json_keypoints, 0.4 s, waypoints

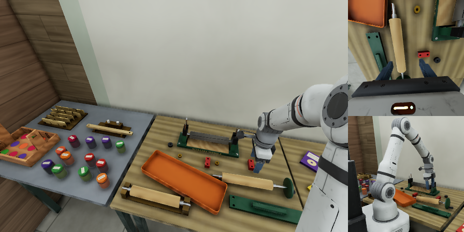R 520 53 139, 1 -7 -100, 98 22 0, 72. Camera 0 188 728, 70 34 -63, 44 -90 0
{"arm": {"points": [518.5, 61.2, 258.6, 474.9, 43.4, 139.0, 564.9, 63.3, 138.8]}}

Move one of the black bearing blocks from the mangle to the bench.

{"arm": {"points": [612.5, 117.8, 321.9, 567.9, 104.3, 202.1, 657.8, 124.2, 201.8]}}
